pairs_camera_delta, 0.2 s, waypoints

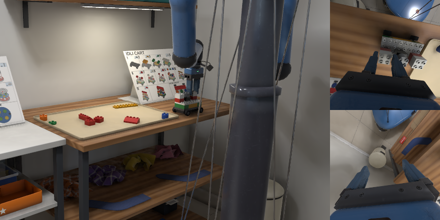R 441 -86 1925, -4 97 25, -100 -4 -2, 94. L 138 -90 1969, -5 97 24, -71 14 -69, 39. Base. Camera 487, 4 -97 -25

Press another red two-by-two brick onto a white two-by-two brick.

R: position x=+0 y=+0 z=+0 | L: position x=+1 y=-3 z=+0 | base forward=+0 left=+0 turn_left=+0.0
